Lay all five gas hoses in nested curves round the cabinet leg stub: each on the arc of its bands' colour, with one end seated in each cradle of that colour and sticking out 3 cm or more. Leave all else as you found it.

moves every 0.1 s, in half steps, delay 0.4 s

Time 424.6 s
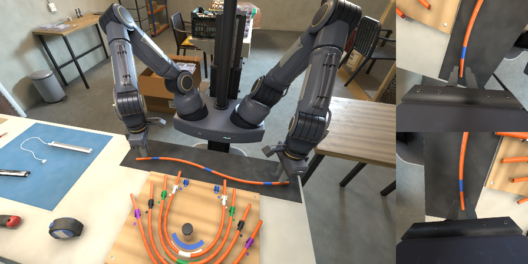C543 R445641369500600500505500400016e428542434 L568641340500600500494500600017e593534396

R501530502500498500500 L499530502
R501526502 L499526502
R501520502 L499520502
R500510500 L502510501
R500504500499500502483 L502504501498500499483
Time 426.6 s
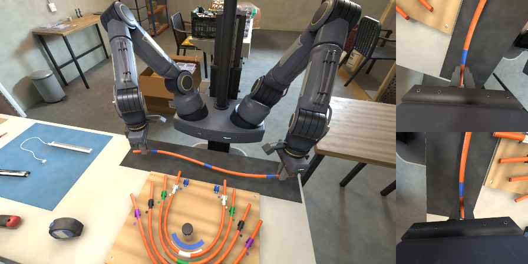C543 R445636369499600500504500400008e429541435 L567636339500600499494501600009e593533398

R515454477500568500500 L470452487500454500500
R524474474500566500500 L462472489500454500500
R531486472500566500500 L453486490500454500500
R541494468503566497500e496512457 L443496494503454503500
R549498467504568493500e496514451 L435498495507454506500
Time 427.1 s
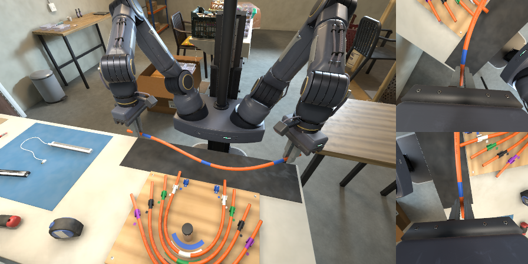C543 R446611365500600500460500409008e436535442 L563611336500600500463500593009e594531406

R556500466505564489500 L428498496508456509500
R565498463506566485500 L419498499511456514500
R573498463506566481500 L412500501511456518500
R578498462502564480500 L410500503509456519500
R582498461499562483500 L405498505506458514500
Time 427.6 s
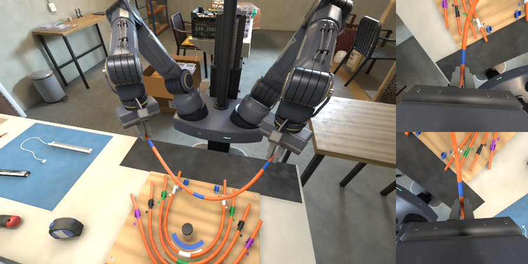C543 R457608356503600502414504450008e436537432 L548608334497600503427496568009e588531400

R580504463499558489500 L407504504504460509500
R568530468499548496500 L422530504501466504500
R555556475499536498500 L438556505499474502500
R533574487498520499500 L465574504499486502500e466510482
R511578499498508499500 L489578503
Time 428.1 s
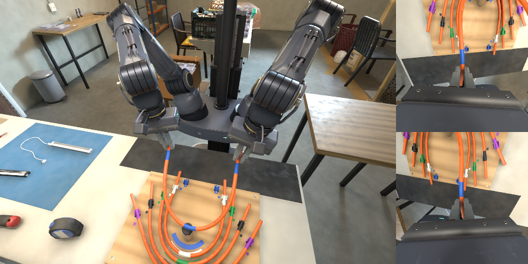C543 R479608344520598497403520513008e441540419 L521609334481598506406480529009e577533392

R504574509 L501574511
R503570518 L506570516
R506570523e490516483 L506570521
R504570522 L506570521
R504560516 L506560516
